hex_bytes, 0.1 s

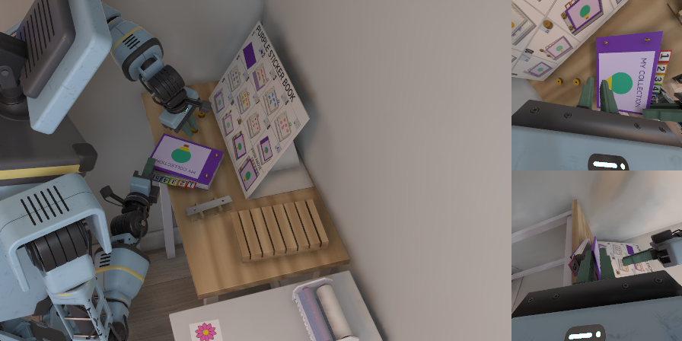R -230 1292 1205, 15 -3 99, 9 -100 -4, 12. L -126 1225 1278, 24 94 23, -51 33 -79, 13. Base. Camera 2154, 3 73 68, 100 -4 0

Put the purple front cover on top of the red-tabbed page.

81D7FD7F4800800800E3E82382C7F47FD8057B2E0E800800800
